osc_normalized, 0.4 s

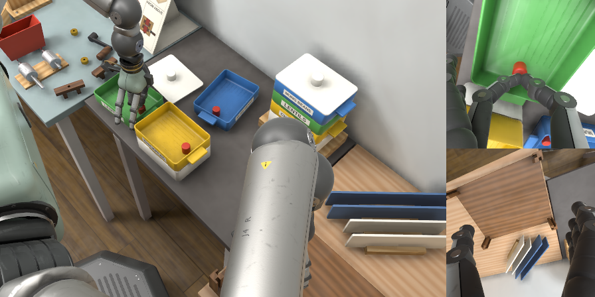R 449 -290 302, 0 0 -100, 0 100 0, 126, tips 0 -75 145, 23 74 147, 0 74 147, -23 74 147. L 395 318 57, -1 0 -100, 78 62 -1, 0, tips 0 8 143, 23 -86 141, 0 -4 145, -23 -86 141. Base. Camera 217 -479 1028, 27 47 -84, 88 -47 2

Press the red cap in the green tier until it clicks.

[-0.006, 0.000, 0.003, 0.000, 0.000, 0.000, -1.00, 0.000, 0.000, 0.000, 0.000, 0.000, 0.000, 0.000, 0.000, 0.000, 0.000, 0.000, 0.000, -0.003, -0.001, 0.004, 0.000, 0.000, 0.000, 0.55, 0.000, 0.138, 0.027, 0.000, -0.052, -0.043, 0.000, -0.173, 0.045, 0.000, -0.037, -0.029, 0.000, 0.000, 0.000]
